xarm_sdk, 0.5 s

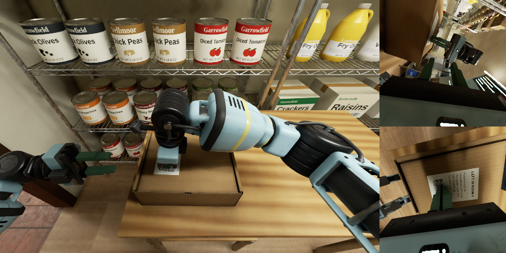R 440 67 920, 4 14 -99, 100 3 4, 3. L 408 216 972, 9 -100 -3, 14 -2 99, 40. Base. Head 0 44. Camera 197 0 1309, 72 0 -69, 0 -100 0
right.set_servo_cartesian([440.5, 67.3, 919.5, 177.7, -8.1, 91.8])
right.set_gripper_position(25)
left.set_servo_cartesian([408.2, 215.8, 972.3, 91.9, 8.0, 5.4])
left.set_gripper_position(312)
base.move(0.0, 0.0, 0.0)
head.move(0.1, 44.0)

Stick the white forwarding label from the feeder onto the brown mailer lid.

right.set_servo_cartesian([453.6, 67.5, 917.5, 177.6, -8.1, 91.8])
right.set_gripper_position(49)
left.set_servo_cartesian([408.8, 215.9, 972.1, 91.9, 8.1, 5.3])
base.move(-0.1, 0.1, 0.0)
